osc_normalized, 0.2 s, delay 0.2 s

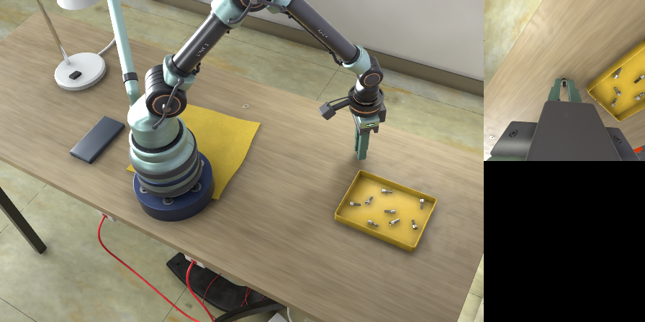R 415 -45 25, -1 0 -100, -11 -99 0, 15. Camera 76 -762 980, 7 63 -78, 97 -24 -11

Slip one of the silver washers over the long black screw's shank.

[0.000, 0.000, -0.020, 0.000, 0.000, 0.000, 0.74]
